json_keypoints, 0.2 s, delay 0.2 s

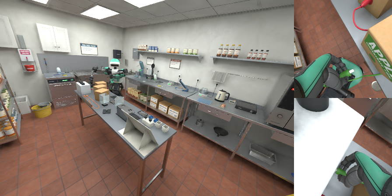R 601 -312 922, 36 24 -90, -52 -75 -41, 15, tips 14 30 124, 23 60 125, 5 60 126, -10 43 56, -22 42 51. L 326 -12 958, -26 -53 -81, -41 -70 59, 16, tips 15 -29 124, 24 -59 125, 6 -61 126, -11 -43 56, -22 -42 51. Base. Camera 2564 1046 1679, -92 -8 -38, -12 99 9
{"right": {"points": [558.0, -340.9, 1030.2, 610.5, -298.8, 929.3, 592.2, -325.0, 914.9], "thumb": [14.4, 29.7, 124.0], "index": [23.1, 59.9, 124.9], "middle": [4.9, 59.7, 125.6], "ring": [-10.0, 43.0, 56.1], "little": [-22.1, 41.5, 50.8]}, "left": {"points": [357.6, 52.1, 1054.4, 318.8, -24.0, 968.3, 333.2, 0.8, 947.2], "thumb": [15.3, -29.3, 123.9], "index": [24.0, -59.4, 125.3], "middle": [6.0, -60.5, 125.5], "ring": [-10.5, -43.0, 56.2], "little": [-22.0, -41.9, 50.6]}, "base": [0.0, 0.0, 0.000]}

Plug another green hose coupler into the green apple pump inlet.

{"right": {"points": [558.9, -340.1, 1030.7, 608.5, -304.8, 926.8, 597.6, -319.7, 918.5], "thumb": [17.3, 57.7, 113.0], "index": [21.7, 47.7, 120.5], "middle": [5.5, 45.2, 118.5], "ring": [-10.1, 42.8, 56.0], "little": [-21.6, 41.6, 51.0]}, "left": {"points": [357.7, 52.1, 1054.4, 321.8, -18.8, 963.9, 330.2, -4.4, 951.7], "thumb": [18.1, -57.3, 113.0], "index": [21.7, -46.9, 121.1], "middle": [5.3, -47.2, 119.2], "ring": [-10.7, -43.2, 56.1], "little": [-21.6, -41.9, 50.6]}, "base": [-0.1, 0.2, 0.000]}
